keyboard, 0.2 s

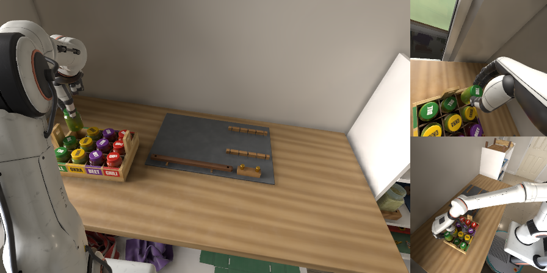R -463 552 719, -1 100 0, -66 0 75, 34, tips 22 37 176, 34 91 178, 9 92 178, -14 61 79, -31 60 72. Base. Camera 743, 5 67 74, 100 -7 0

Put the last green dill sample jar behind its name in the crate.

> d1 f12 x14
